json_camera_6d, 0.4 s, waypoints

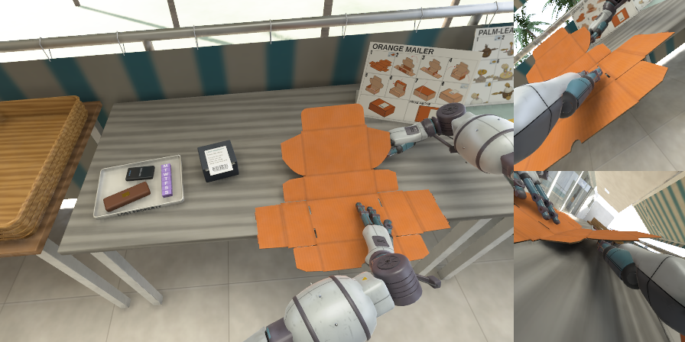R 453 -52 1068, -37 54 76, -93 -16 -34, 35, tips 72 128 92, 38 177 120, 6 190 126. L 335 240 875, 4 49 87, -3 87 -49, 38, tips 73 -128 92, 37 -179 118, 6 -193 121. Base. Camera 1590, -4 -63 -78
{"right": {"position": [0.453, -0.052, 1.068], "rotation": [0.061, 0.828, -0.558, -0.925, -0.163, -0.343], "gripper": 0.035, "thumb": [0.072, 0.128, 0.092], "index": [0.038, 0.177, 0.120], "middle": [0.006, 0.190, 0.126]}, "left": {"position": [0.335, 0.240, 0.875], "rotation": [0.999, 0.009, -0.052, -0.033, 0.874, -0.485], "gripper": 0.038, "thumb": [0.073, -0.128, 0.092], "index": [0.037, -0.179, 0.118], "middle": [0.006, -0.193, 0.121]}, "base": [0.000, 0.000, 0.000]}

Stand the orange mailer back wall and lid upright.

{"right": {"position": [0.455, -0.058, 1.018], "rotation": [0.069, 0.818, -0.571, -0.928, -0.157, -0.338], "gripper": 0.035, "thumb": [0.072, 0.129, 0.092], "index": [0.038, 0.177, 0.120], "middle": [0.006, 0.190, 0.126]}, "left": {"position": [0.335, 0.247, 0.883], "rotation": [0.999, 0.009, -0.053, -0.035, 0.865, -0.501], "gripper": 0.025, "thumb": [0.074, -0.128, 0.092], "index": [0.037, -0.177, 0.120], "middle": [0.007, -0.189, 0.126]}, "base": [0.000, 0.000, 0.000]}
